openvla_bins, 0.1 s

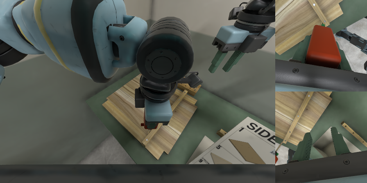R 277 -79 338, 3 66 75, 100 -8 3, 40. L 39 77 302, 0 64 76, 1 76 -64, 42. Base. Head 0 50. Camera 518, 0 -64 -77

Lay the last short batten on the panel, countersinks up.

135 132 134 127 138 138 93 130 116 131 128 128 128 74 128 128 128 128 128
